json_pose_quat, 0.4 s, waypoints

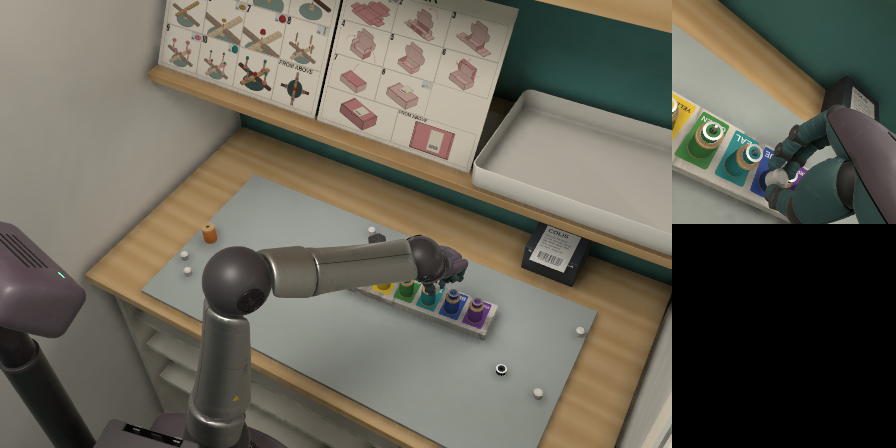R 504 -278 127, 0 0 -100, 97 -23 0, 10, tips 15 34 124, 24 60 125, 6 60 125, -10 43 56, -22 41 51. Base. Camera -416 -421 1277, 65 24 -72, 31 -95 -4
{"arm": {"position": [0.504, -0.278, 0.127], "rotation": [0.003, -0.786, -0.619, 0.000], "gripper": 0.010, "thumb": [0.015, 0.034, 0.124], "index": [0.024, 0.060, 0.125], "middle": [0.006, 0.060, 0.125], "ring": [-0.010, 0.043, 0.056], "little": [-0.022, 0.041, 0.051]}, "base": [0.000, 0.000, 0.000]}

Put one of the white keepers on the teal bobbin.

{"arm": {"position": [0.535, -0.261, 0.125], "rotation": [-0.001, -0.777, -0.630, -0.002], "gripper": 0.000, "thumb": [0.017, 0.047, 0.120], "index": [0.023, 0.053, 0.123], "middle": [0.006, 0.055, 0.123], "little": [-0.021, 0.041, 0.051]}}
